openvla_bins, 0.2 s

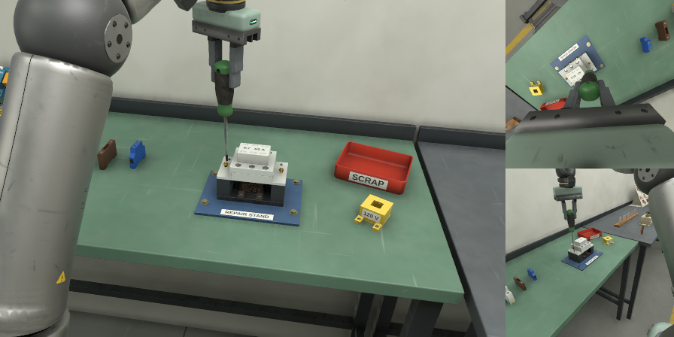R -48 -161 787, -4 84 54, -80 -35 49, 31. Camera 535, 4 -84 -54

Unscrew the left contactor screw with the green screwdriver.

129 128 129 124 205 177 51
